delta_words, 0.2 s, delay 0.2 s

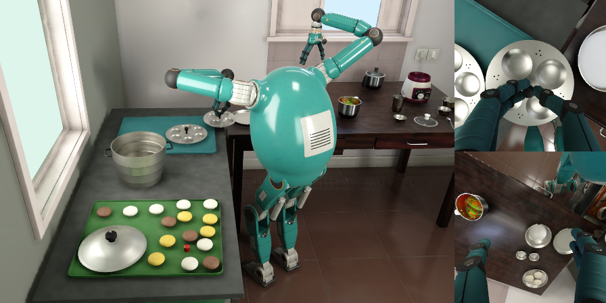R 477 715 2220, 0 100 0, -84 0 -54, 126, tips 0 -75 146, 12 74 147, -12 74 147. L -21 967 2064, -14 97 21, 84 0 54, 6, tips 0 12 145, 12 -8 146, -12 -15 147. Base. Camera 1046, 1 51 86, 100 -2 0

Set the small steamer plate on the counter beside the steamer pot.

R right 0 tipaway 0 L right 0 tipaway 0 close 6t500476487i500516492m500523490 B492507521
